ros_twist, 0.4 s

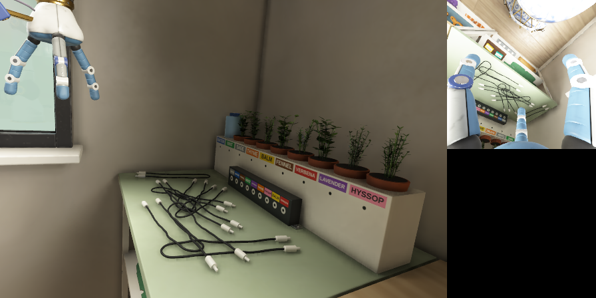R 355 71 321, 0 0 -100, 0 100 0, 142, tips 0 -82 147, 71 41 147, -71 41 147. Base. Camera 308 -519 321, 60 78 -17, 80 -60 8

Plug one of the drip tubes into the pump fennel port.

twist: {linear: {x: 0.000, y: 0.000, z: 0.000}, angular: {x: 0.00, y: 0.00, z: 0.00}}
gripper: {position: 0.142}
thumb: {thumb_x: 0.000, thumb_y: 0.000, thumb_z: 0.000}
index: {index_x: 0.000, index_y: 0.000, index_z: 0.000}
middle: {middle_x: 0.000, middle_y: 0.000, middle_z: 0.000}
cmd_vel: {linear: {x: 0.156, y: 0.147}, angular: {z: -0.142}}
